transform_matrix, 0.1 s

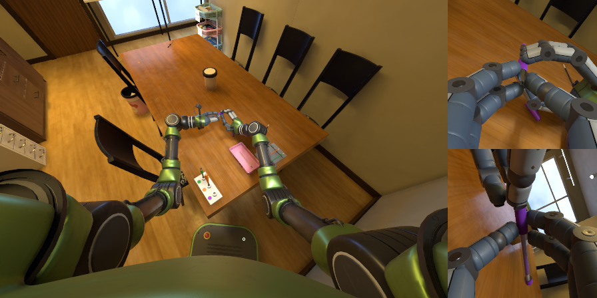R 732 67 133, 69 71 10, 18 -30 93, 5, tips 0 -11 145, 12 11 146, -12 10 146. L 704 98 144, 71 -63 -33, -54 -78 33, 0, tips 0 10 145, 12 -10 147, -12 -5 145. Base. Camera 104 7 741, 54 5 -84, 9 -100 0
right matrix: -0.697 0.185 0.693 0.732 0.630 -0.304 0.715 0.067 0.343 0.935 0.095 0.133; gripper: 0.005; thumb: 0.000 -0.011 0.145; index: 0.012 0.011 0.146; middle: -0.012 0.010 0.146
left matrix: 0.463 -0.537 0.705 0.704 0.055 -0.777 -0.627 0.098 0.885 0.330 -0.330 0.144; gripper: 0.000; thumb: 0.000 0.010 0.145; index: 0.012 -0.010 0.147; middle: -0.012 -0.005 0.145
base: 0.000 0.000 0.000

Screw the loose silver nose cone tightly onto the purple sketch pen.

right matrix: -0.697 0.185 0.692 0.732 0.629 -0.304 0.715 0.067 0.343 0.935 0.096 0.133; gripper: 0.000; thumb: 0.000 0.004 0.138; index: 0.012 -0.002 0.141; middle: -0.012 -0.001 0.141
left matrix: 0.080 -0.712 0.698 0.705 -0.399 -0.664 -0.632 0.101 0.913 -0.228 -0.337 0.143; thumb: 0.000 0.005 0.143; index: 0.012 -0.003 0.144; middle: -0.012 -0.003 0.144
